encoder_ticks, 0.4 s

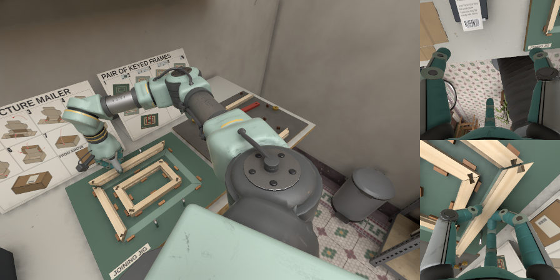R joints 80 48 -92 87 -128 99 -147, 532 -329 69, -2 -5 -100, 92 -39 0, 12, tips 0 -23 145, 4 8 143, -6 8 143. L joints 108 27 -93 108 -109 110 -45, 444 85 279, 0 0 -100, 0 -100 0, 142, tips 0 82 147, 71 -41 147, -71 -41 147. Torso joints 440. Base. Head -65 44. Camera 61 -76 619, 30 -65 -70, -91 -42 0
2960,2595,999,3041,588,3179,371,12,0,-23,145,4,8,143,-6,8,143,3277,2355,990,3274,811,3296,1536,142,0,82,147,71,-41,147,-71,-41,147,440,0,0,2048,1304,2551

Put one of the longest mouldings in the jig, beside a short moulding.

2961,2565,991,2934,657,3211,268,20,0,7,129,-22,-13,116,18,-11,119,3276,2355,990,3272,811,3296,1535,142,0,82,147,71,-41,147,-71,-41,147,440,0,0,2048,1304,2551
